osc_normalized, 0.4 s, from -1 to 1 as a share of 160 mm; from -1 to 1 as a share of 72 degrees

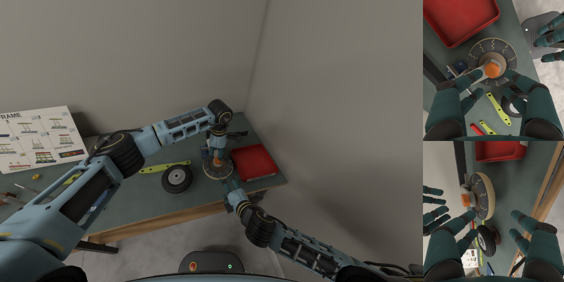R 380 -66 913, 76 31 -57, -53 -21 -82, 57, tips 19 -37 131, 19 37 131, -19 36 131, -19 -37 131. L 510 -31 982, 0 -1 -100, -97 26 -1, 35, tips 19 26 131, 19 -25 131, -19 -25 131, -19 25 131. Base. Head 0 48. Camera 133 -2 1482, 67 0 -74, 0 -100 0

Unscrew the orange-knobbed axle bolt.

[-0.002, 0.002, 0.001, 0.000, 0.000, 0.000, -0.04, 0.000, 0.000, 0.000, 0.000, 0.000, 0.000, 0.000, 0.000, 0.000, 0.000, 0.000, 0.000, -0.001, -0.001, -0.099, 0.000, 0.000, 0.000, 0.37, 0.000, 0.000, 0.000, 0.000, 0.000, 0.000, 0.000, 0.000, 0.000, 0.000, 0.000, 0.000, 0.000, 0.000, 0.000, 0.000, 0.000]
